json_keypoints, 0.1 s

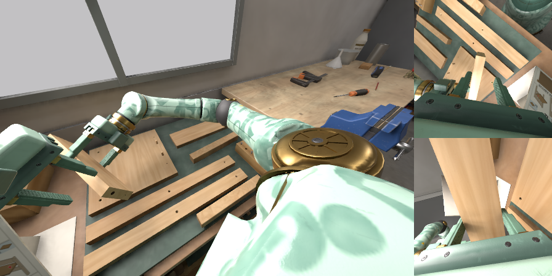R 567 -75 175, -1 93 -38, 1 -38 -93, 75. L 458 -41 227, -1 -36 -93, -1 93 -36, 50. Base. Head -56 42. Camera 176 -69 471, 41 -61 -67, -83 -56 0
{"right": {"points": [568.2, -186.5, 219.9, 567.2, -57.5, 218.4, 567.7, -93.3, 130.7]}, "left": {"points": [459.7, 2.1, 338.9, 458.1, -8.4, 214.4, 458.5, -73.4, 239.4]}, "base": [0.0, 0.0, 0.000], "head": [-0.977, 0.739]}

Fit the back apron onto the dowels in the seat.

{"right": {"points": [567.4, -184.3, 219.6, 567.4, -57.2, 214.8, 567.6, -88.2, 136.2]}, "left": {"points": [459.5, 2.0, 338.9, 458.0, -8.5, 214.4, 458.4, -73.6, 239.3]}, "base": [-0.1, -0.1, 0.000]}
